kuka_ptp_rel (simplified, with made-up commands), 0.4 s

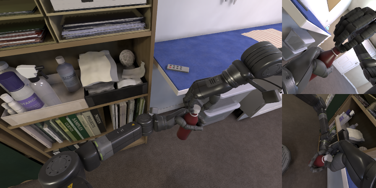R joints 128 47 -87 123 -73 62 -168, 408 -60 185, 0 0 -100, 39 92 0, 21, tips 14 29 124, 23 63 126, 4 67 125, -12 59 122, -28 61 109. L joints 86 35 -94 104 1 33 156, 378 -87 106, -77 -64 0, -64 77 -5, 6, tips 15 -33 122, 21 -60 124, 4 -48 121, -12 -54 122, -28 -61 108. Torso joints 127. Camera 209 216 556, 65 -21 -73, -31 -95 0

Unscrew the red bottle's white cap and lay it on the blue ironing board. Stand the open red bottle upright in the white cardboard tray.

R: PTP_REL {A1 2.37, A2 0.54, A3 2.14, A4 -1.99, A5 2.92, A6 3.28, A7 0.46}
R: GRIP(5.5)
R: SET_thumb({thumb_x 1.0, thumb_y 0.8, thumb_z -0.8})
R: SET_middle({middle_x 0.1, middle_y -0.8, middle_z -1.0})
L: PTP_REL {A1 -0.02, A2 0.01, A3 0.00, A4 0.05, A5 -0.02, A6 -0.05, A7 -0.01}
L: GRIP(0.0)
L: SET_thumb({thumb_x -0.3, thumb_y -0.9, thumb_z -1.3})
L: SET_index({index_x -0.4, index_y -1.4, index_z 0.4})
